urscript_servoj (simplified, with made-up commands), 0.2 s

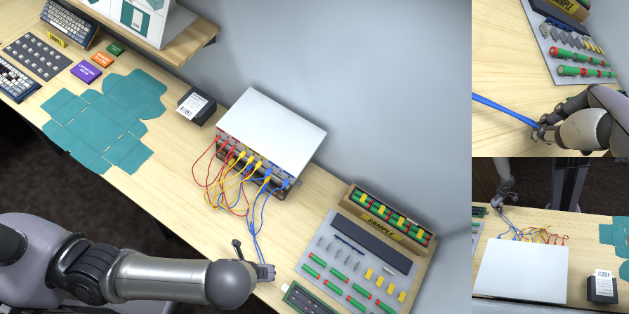R joints 150 63 -45 114 8 38 -10, 265 -510 30, 8 3 -100, 34 -94 0, 0, tips 15 36 105, 19 43 106, 6 38 53, -8 36 47. Torso joints 834. Base. Camera 81 -424 1130, 44 12 -89, 36 -93 5
servoj([2.6167, 1.0985, -0.7802, 1.9824, 0.1363, 0.6561, -0.1823])
rq_move(255)
set_thumb([0.015, 0.036, 0.105])
set_index([0.019, 0.043, 0.106])
set_middle([0.006, 0.038, 0.053])
set_ring([-0.008, 0.036, 0.047])
set_torso([0.834])
set_base([0.000, 0.000, 0.0000])

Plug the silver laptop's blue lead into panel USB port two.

servoj([2.7690, 1.1322, -0.9600, 2.0015, -0.1584, 0.6571, 0.1152])
set_thumb([0.014, 0.052, 0.100])
set_index([0.016, 0.029, 0.100])
set_ring([-0.008, 0.035, 0.048])
set_base([0.000, 0.000, 0.0002])
